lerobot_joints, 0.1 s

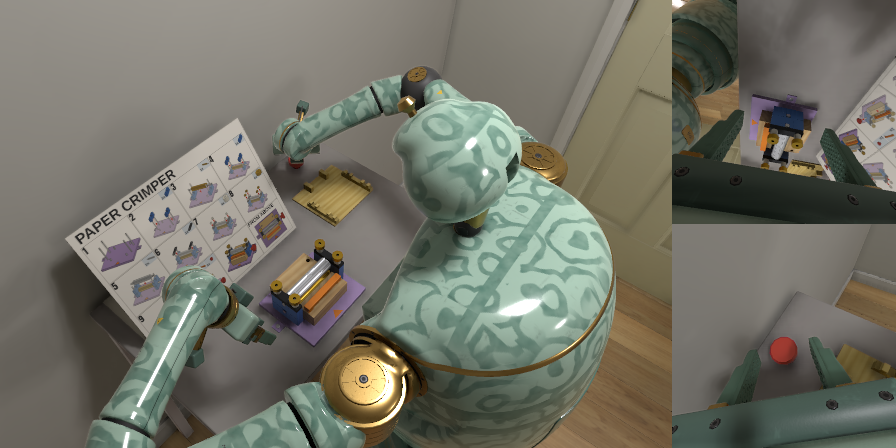R joints 99 27 -111 80 80 -97 -38, 650 -266 87, 45 -50 -74, -74 -67 0, 57. L joints 100 70 -92 137 122 -82 -2, 356 196 164, 0 -37 -93, 100 0 0, 90. Torso joints 284. Base. Camera -38 448 996, 39 -50 -78, -78 -62 1
{"right_j1.pos": 98.6, "right_j2.pos": 26.8, "right_j3.pos": -111.4, "right_j4.pos": 80.0, "right_j5.pos": 80.4, "right_j6.pos": -96.9, "right_j7.pos": -37.8, "right_grip.pos": 52, "left_j1.pos": 100.3, "left_j2.pos": 70.3, "left_j3.pos": -92.0, "left_j4.pos": 136.6, "left_j5.pos": 121.8, "left_j6.pos": -81.6, "left_j7.pos": -2.4, "left_grip.pos": 82, "t1.pos": 284.0, "forward.pos": 0.0, "left.pos": 0.0, "turn_left.pos": 0.0}

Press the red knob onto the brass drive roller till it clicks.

{"right_j1.pos": 95.4, "right_j2.pos": 25.4, "right_j3.pos": -112.1, "right_j4.pos": 74.2, "right_j5.pos": 73.2, "right_j6.pos": -91.1, "right_j7.pos": -42.6, "right_grip.pos": 52, "left_j1.pos": 100.3, "left_j2.pos": 70.4, "left_j3.pos": -92.0, "left_j4.pos": 136.6, "left_j5.pos": 121.8, "left_j6.pos": -81.6, "left_j7.pos": -2.5, "left_grip.pos": 82, "t1.pos": 284.0, "forward.pos": 0.0, "left.pos": 0.0, "turn_left.pos": 0.0}
